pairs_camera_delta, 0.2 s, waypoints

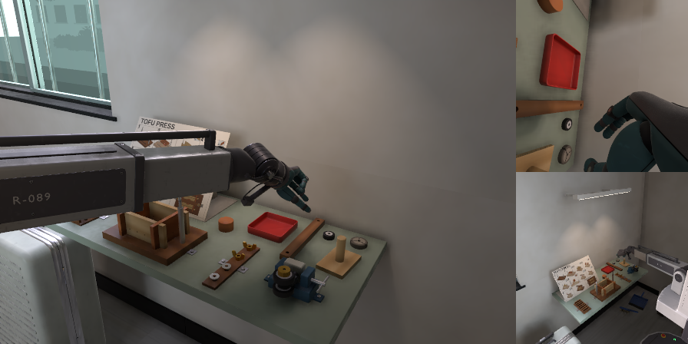R 120 83 988, 69 65 31, -9 -34 94, 36, tips 14 22 122, 24 73 123, 6 73 123, -9 31 78, -19 32 71. Base. Camera 597, 2 -93 -36

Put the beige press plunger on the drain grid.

position x=+57 y=+23 z=-7 rotation rx=+0.4 ry=+7.2 rz=+2.2 grip=-1 thumb thumb_x=+0 thumb_y=+1 thumb_z=+0 index index_x=+0 index_y=-1 index_z=+0 middle middle_x=+0 middle_y=+1 middle_z=+0 ring ring_x=-1 ring_y=+0 ring_z=-1 little little_x=+0 little_y=+0 little_z=+0 | base forward=+0 left=+0 turn_left=+0.0
